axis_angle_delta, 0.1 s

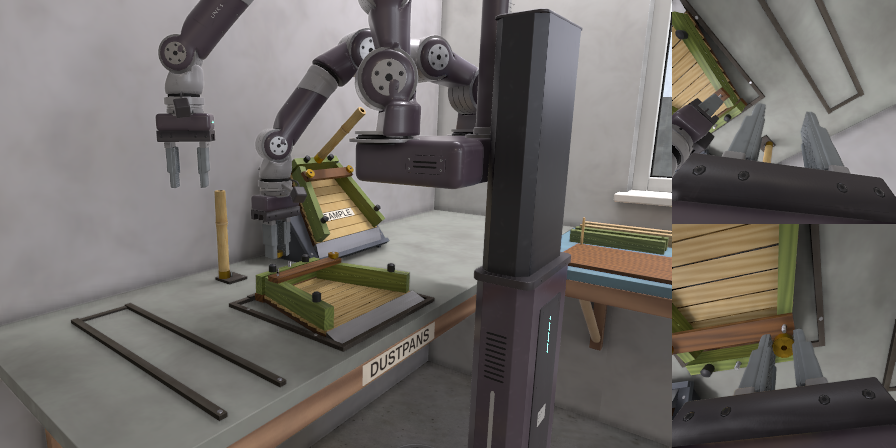R 281 268 128, 0 0 -100, -1 100 0, 24. L 332 435 289, 1 -1 -100, 71 70 0, 43. Base. Camera -456 922 388, 64 -74 -20, -75 -66 0

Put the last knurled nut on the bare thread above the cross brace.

right position: -0.1 0.0 -1.9; rotation: 0.98 -0.19 0.00 0.6; gripper: 0.0
left position: 0.0 0.0 0.0
base: 0.0 0.0 0.0
